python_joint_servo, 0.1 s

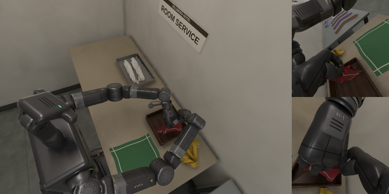R joints 74 18 -43 52 74 -81 -41, 638 -125 989, 0 0 -100, 45 89 0, 0, tips 18 47 121, 20 61 126, 4 57 124, -13 53 122, -28 55 109. L joints 80 -1 -62 50 90 -78 -51, 546 -105 989, 2 0 -100, 9 100 0, 0, tips 15 -47 121, 22 -57 125, 4 -57 125, -13 -53 122, -28 -55 109. Torso joints 308. Base. Camera 157 -323 1875, 37 43 -82, 83 -55 8
right.servo_j([1.283, 0.308, -0.747, 0.909, 1.285, -1.409, -0.720])
right.gripper.move(0.000)
right.move_thumb(0.018, 0.047, 0.121)
right.move_index(0.020, 0.061, 0.126)
right.move_middle(0.004, 0.057, 0.124)
right.move_ring(-0.013, 0.053, 0.122)
right.move_little(-0.028, 0.055, 0.109)
left.servo_j([1.394, -0.025, -1.086, 0.865, 1.569, -1.354, -0.884])
left.gripper.move(0.000)
left.move_thumb(0.015, -0.047, 0.121)
left.move_index(0.022, -0.057, 0.125)
left.move_middle(0.004, -0.057, 0.125)
left.move_ring(-0.013, -0.053, 0.122)
left.move_little(-0.028, -0.055, 0.109)
torso.move(0.308)
base.move(0.000, 0.000, 0.000)

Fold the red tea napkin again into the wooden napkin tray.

right.servo_j([1.257, 0.336, -0.754, 0.981, 1.232, -1.366, -0.573])
right.move_thumb(0.019, 0.068, 0.110)
right.move_index(0.020, 0.042, 0.119)
right.move_middle(0.005, 0.050, 0.121)
left.servo_j([1.408, -0.026, -1.128, 0.856, 1.602, -1.316, -0.896])
left.move_thumb(0.019, -0.068, 0.109)
left.move_index(0.020, -0.042, 0.118)
left.move_middle(0.004, -0.049, 0.121)
left.move_little(-0.027, -0.055, 0.109)
